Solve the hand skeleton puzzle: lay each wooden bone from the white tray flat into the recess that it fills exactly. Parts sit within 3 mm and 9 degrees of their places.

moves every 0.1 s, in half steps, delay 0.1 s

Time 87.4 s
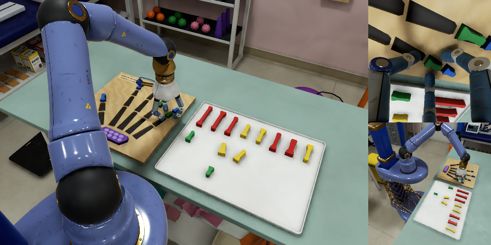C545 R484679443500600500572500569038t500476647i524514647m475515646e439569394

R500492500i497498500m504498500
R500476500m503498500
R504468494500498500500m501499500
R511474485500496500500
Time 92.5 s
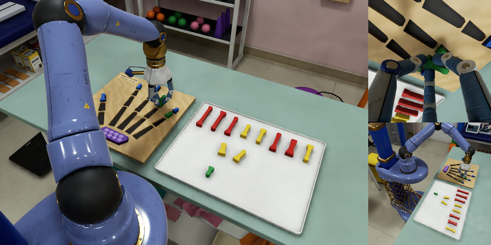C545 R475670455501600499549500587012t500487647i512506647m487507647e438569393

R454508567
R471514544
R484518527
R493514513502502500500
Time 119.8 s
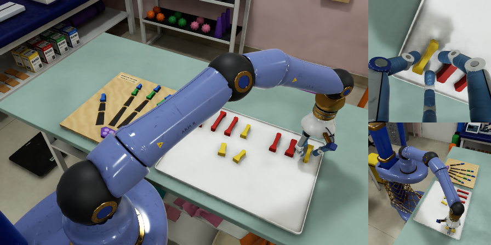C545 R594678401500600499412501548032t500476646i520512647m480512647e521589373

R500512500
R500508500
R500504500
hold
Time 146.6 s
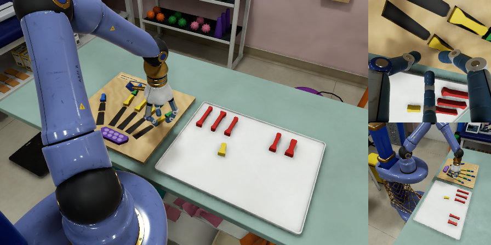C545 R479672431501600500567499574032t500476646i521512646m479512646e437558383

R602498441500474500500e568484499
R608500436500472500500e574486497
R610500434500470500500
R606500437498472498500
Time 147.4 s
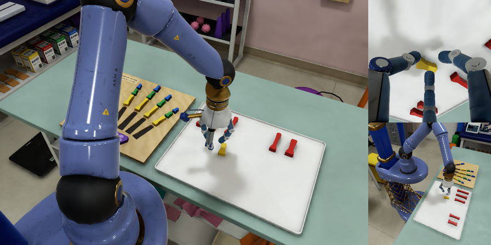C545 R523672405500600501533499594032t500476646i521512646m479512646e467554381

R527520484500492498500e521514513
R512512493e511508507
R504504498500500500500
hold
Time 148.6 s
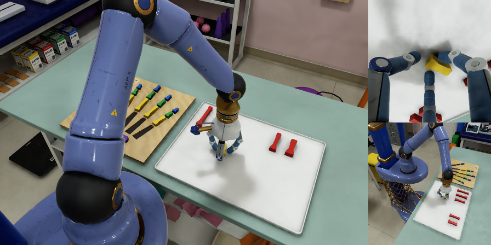C545 R528680401500600500528500596032t500476646i521512646m479512646e475558384

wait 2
Rt500505500i496498500m504498500
hold
Ri496498500m504498500
Rt500505500i496498500m504498500
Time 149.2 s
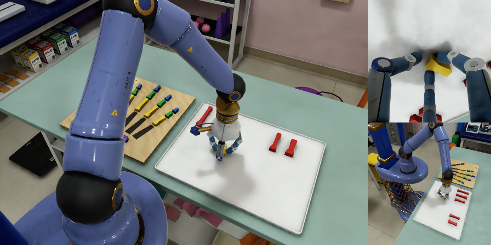C545 R528680401500600500528500596026t500480646i519511646m481511647e475558385

Rt500505500i496498500m504498500
Ri496498500m504498500
Rt500505500i500500499m501500500
Rt500505500i500500499m500500499
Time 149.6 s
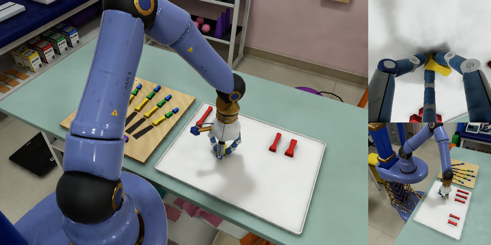C545 R528680401500600500528500596018t500485646i516509647m484509647e475558385

hold
hold
Rt500502498i496498498m505497498
Rm506497498
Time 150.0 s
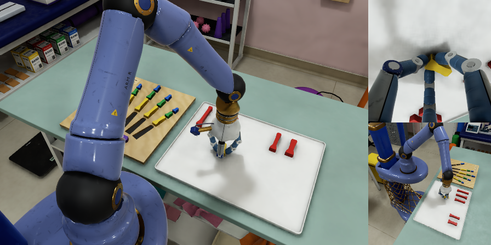C545 R528680401500600500528500596017t500489647i516509646m484509646e475558385

Rt500501499
Rm504498499
Ri496499499
R500490500m504499499
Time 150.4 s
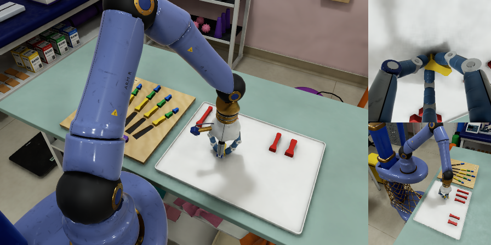C545 R528680401500600500528500596015t500489646i516508646m485508646e475558385

R500474500
R494464502500498500500
R482464507
R463468519500496500500
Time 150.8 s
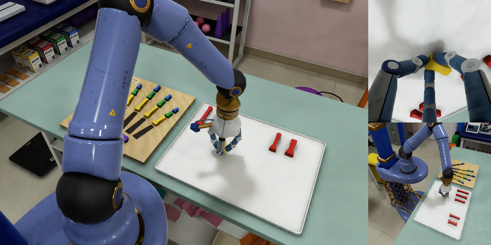C545 R528676402500600500528500596015t500489646i516509646m485508647e473556383

R440476530500494500500
R419484540500492500500
R399490547498490500500e431490495
R389494552498488500500e428496497
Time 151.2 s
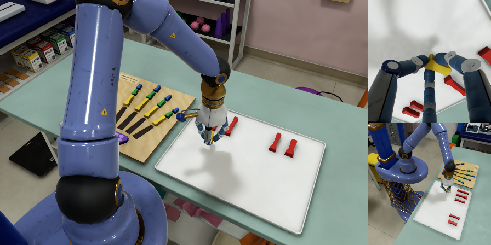C545 R516671408500600501524499597015t500489646i516509646m485509647e464551379

R387498554500488500500e433498495
R389498554500488500500e439500494
R387498554500488502500e442504496
R387498554500488502500e444508496
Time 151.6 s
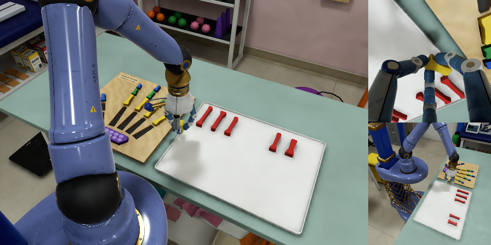C545 R493670419501600500515500599015t500489646i516509646m485509647e449551378

R389498554500488502500e446510498
R387498554500488502500e446514500
R387498554502488500500
R387500554502488500500m505499498
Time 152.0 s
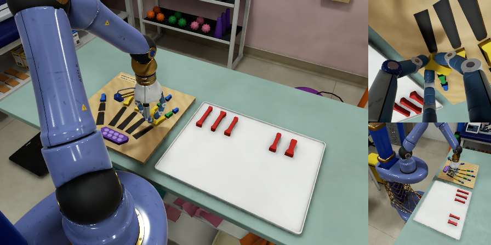C545 R468669431501600500507500600015t500489646i516509646m485509647e437553378

R387498554500488502500
R388498556500488502500
R391500554502488502500e453534509
R401504547502490502500
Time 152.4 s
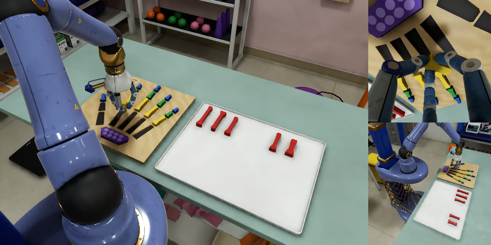C545 R444669443501600500498500600015t500489646i516509646m485509647e426559379

R418510538500492502500
R442518528500494502500
R463526519502496502500
R481522509
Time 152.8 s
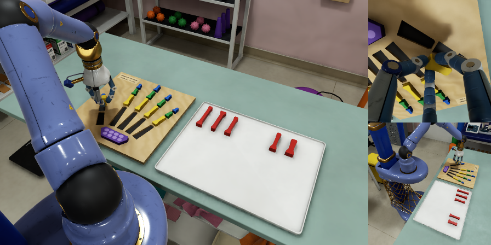C545 R427671451501600499492501600015t500489646i516509646m485509647e419566382

R494510504
R500502502
hold
hold
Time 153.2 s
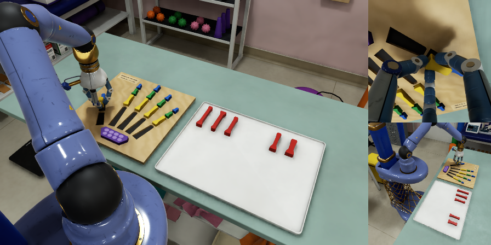C545 R424674452500600500491500600015t500489646i516509646m485509647e418568383

R500508500m504498498
R502516500500502500500
R502518500
R500516500
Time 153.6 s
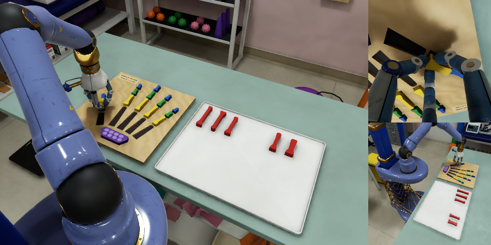C545 R424676453500600500492500600015t500489646i516509646m485508647e418569384

R500512500i495499499
R500508500
hold
hold
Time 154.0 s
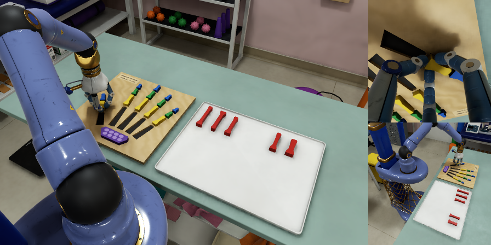C545 R424679453500600500492500600015t500489646i516509647m485508647e418571385

Rt500501500i497499499m503499499
Rt500501500i499500500m501500500
Rt500499500i501500500m499500500
Ri501501500m499501500
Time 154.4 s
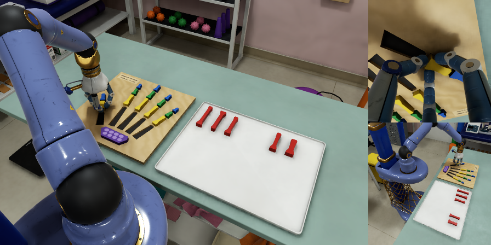C545 R424679453500600500492500600016t500489646i516509647m484508647e418571385

R500502500t500498500i502501500m498501500
Rt500497500i502502500m498502500
Rt500492500i506504500m495504500
Rt500490500i508505500m492505500
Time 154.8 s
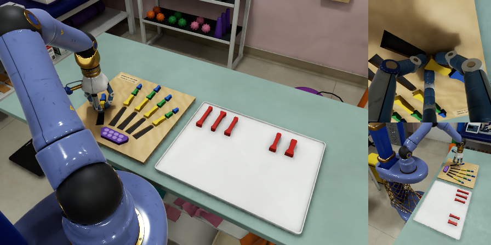C545 R424679453500600500492500600019t500486646i517509646m483509646e418571385

Ri509505500m492505500
Rt500495500i507504500m493505500
R500498500m495503500
R500484500
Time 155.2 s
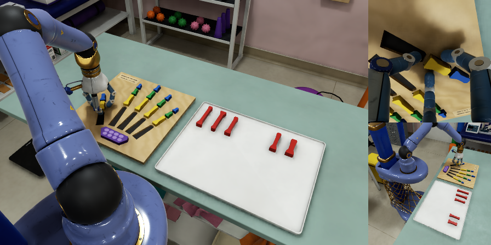C545 R424679453500600500492500600038t500477646i525514646m476514646e418571385

R504468500i499500500m501500500
R514464497500496500500i495498500m504497500
R530470496500490500500i494497500m505497500
R556476496500482500500e524480498
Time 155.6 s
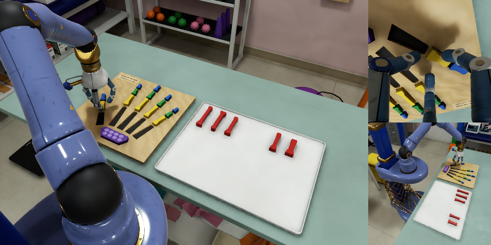C545 R426673452500600501490499599038t500476646i524514646m476514646e419568383

R582484494500476498500
R604490491500468498500
R620496490498462500500
R630498489498460500500
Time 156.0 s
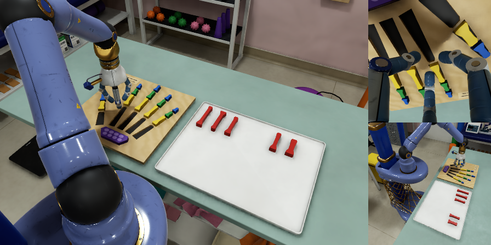C545 R441670451501600501474499596033t500476646i521512646m478512646e427563384

R632500491500460500500
R630500489500460500500e571496515
R628500489500460498500
R630500489500460498500
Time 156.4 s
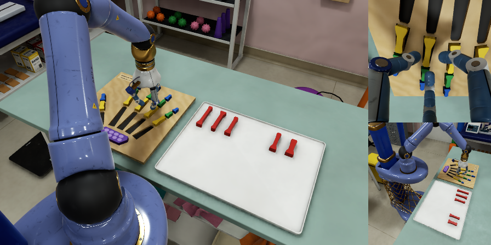C545 R469670449500600500447500585033t500476646i521512646m479512646e443560387

R630500491500460500500
R628502489500460500500
R620502490502462498500e569514509
R602506491502468498500
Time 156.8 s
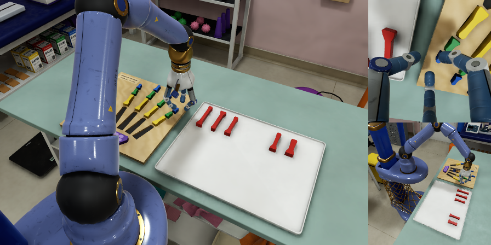C545 R500671446500600500422500562033t500476646i521512646m479512646e461561390

R580512495500476500500
R554520496500484500500
R532524498500490498500
R514516499
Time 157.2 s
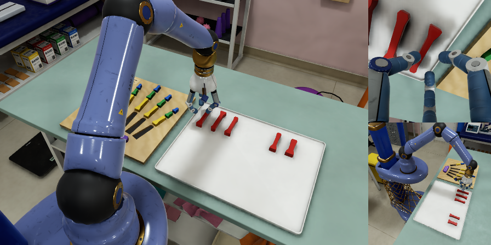C545 R515674445500600500413500549033t500476646i521512646m479512646e472566392

hold
R500500498502500500500
hold
hold
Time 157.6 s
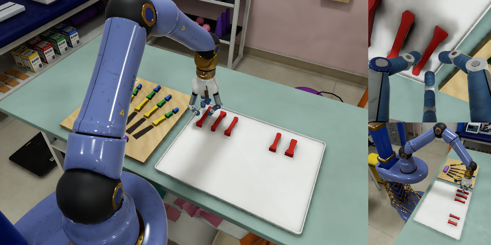C545 R516675444501600500412501548033t500476646i521512646m479512646e473567392

R500510502
R500518500
R502520500
R500516500
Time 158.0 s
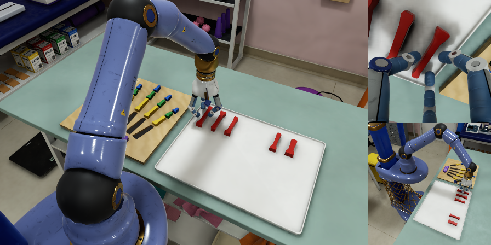C545 R516678444501600500412501548033t500476646i521512646m479512646e474568393

R500512500
R500508500
R500504500
hold
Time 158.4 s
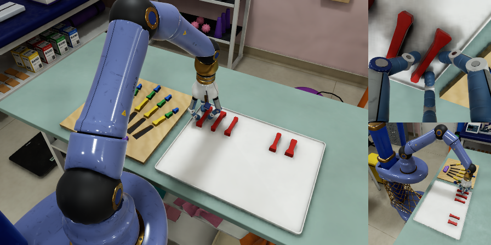C545 R516680445501600500412501548033t500476646i521512646m479512646e474569394

hold
Rt500505500i496497500m504498500
Rt500510500i491495500m509495500
Rt500508500i494496500m507496500
Rt500502499i497498499m503498499
Rt500501499i499498499m501499499
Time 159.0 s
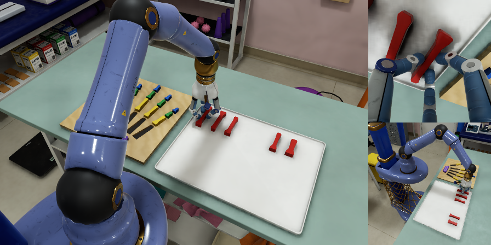C545 R516680445501600500412501548022t500482647i516510647m483510646e474569394

Rt500504499i497497499m502497499
Rt500505499
hold
hold
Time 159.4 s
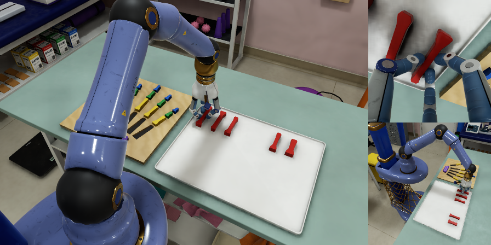C545 R516680445501600500412501548018t500483647i514509646m485509646e474569394

R500482498
R498466498
R486464499
R470470500498498500500
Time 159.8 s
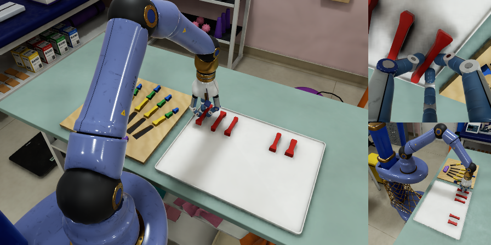C545 R516677444501600500412501548018t500483647i513509646m485509646e474567392

R444478500498496500500
R422484499500494500500e451476489
R398490501500494500500
R382492500500492500500i500497499m501497499
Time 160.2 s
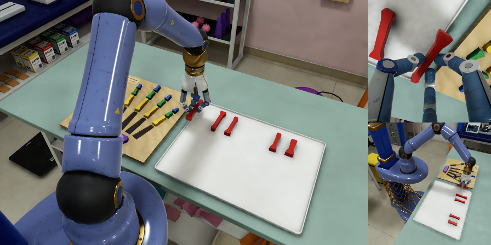C545 R505672444501600500411501545018t500483647i513509646m485509646e466562390

R374494499500492500500
R372496499498492502500
R374498501498492502500e437490486
R376498498498492500500
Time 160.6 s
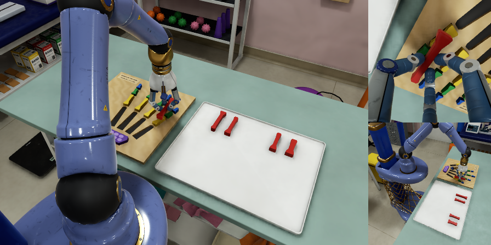C545 R479671445501600501409501540018t500483647i514508646m485509646e453557386

R374498499500492500500
R384498498500492500500
R400504499500494502500
R422510499500496502500
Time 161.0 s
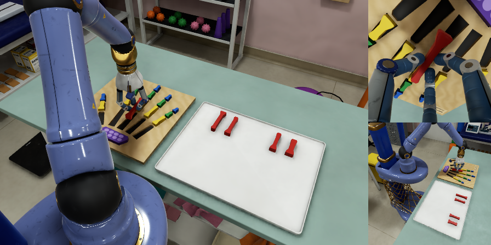C545 R453670445501600501406501535018t500483647i514508646m485509646e440556383

R448518500
R468520500500498500500
R484512501
R496504500
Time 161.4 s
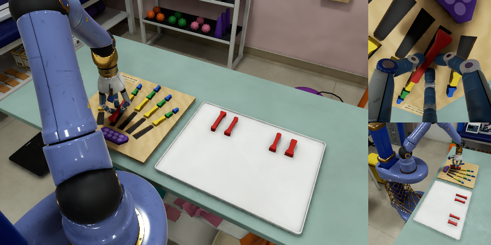C545 R441673445501600501406501533018t500483647i514508646m485509646e435558383

hold
hold
R500508500
R500516500
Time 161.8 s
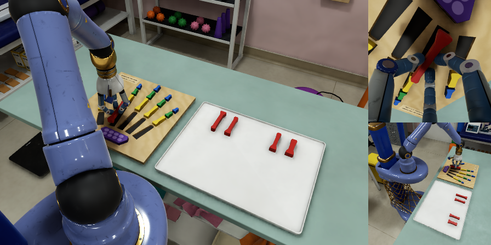C545 R439674445501600501406501533018t500483647i514508646m485509646e435558383

R502518500e495512508
R502514500e494510506
R500512500e496508504
R500510500e498506504
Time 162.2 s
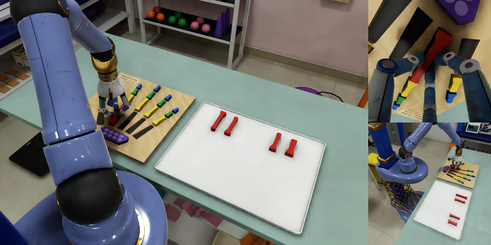C545 R440678445501600500406501533018t500483647i514508646m485509646e434560384

hold
hold
Rt500503499i500498500m500498500
Rt500501500i500499500m500499500
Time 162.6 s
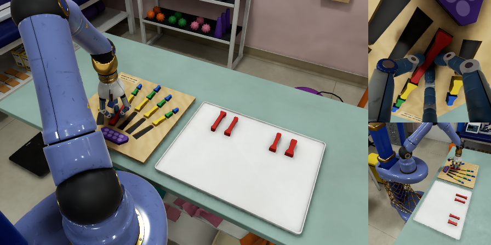C545 R440679445501600501406501533018t500483647i514508646m485509646e434561385

Rt500499500i501500500m499500500
Rt500498500i501501500m499501500
Rt500497500i502501500m498501500
Rt500497500i503501500m497501500
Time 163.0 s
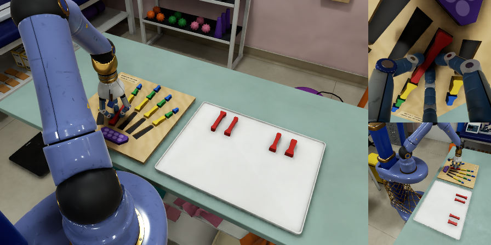C545 R440679445501600501405501533020t500482647i514509646m485510646e434561385

Rt500493500i506503500m494502500
Rt500492500i506503500m495502500
Rt500492500
hold
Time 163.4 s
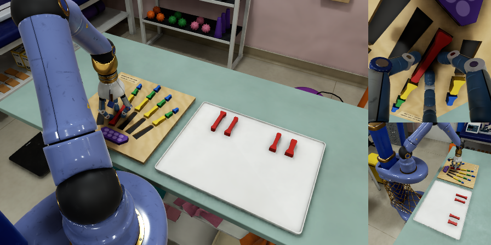C545 R440679445501600501406501533032t500475646i519512646m480512646e434561385

R500498500
R500484500i500499500m501500500
R502468500t500503499i497498499m503498499
R514466497t500504499
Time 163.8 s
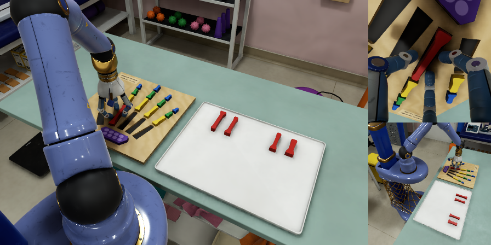C545 R440677445501600501406501533035t500472646i521512646m479512646e434560384

R530470498500502500500t500501500i501500500m499500500
R554478496t500501500i499499500m501499500
R576484495498504500500t500500501i503502501m497502501
R602490493500506500500i502501501m498501501
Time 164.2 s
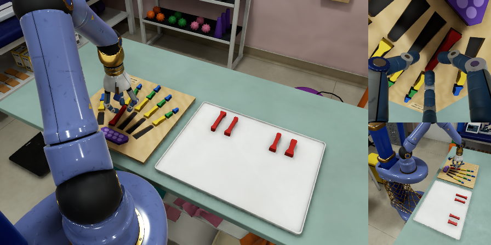C545 R448671444501600501406500534031t500474646i519511646m481511646e438556382

R618496494500506500500e551496509
R622500492500506500500e551500513
R622500492500508500500e555504514
R624500492500508500500e559508514
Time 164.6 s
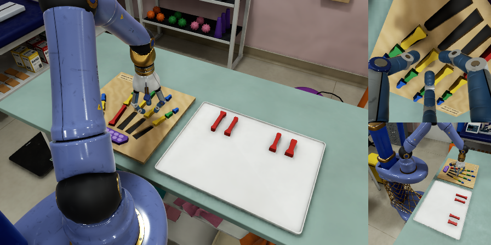C545 R472670442500600500408500538034t500474647i521512647m479512647e448555383

R624500492500506500500e559512514
R624502492500506498500
R622500492500506498500
R620500492500506498500
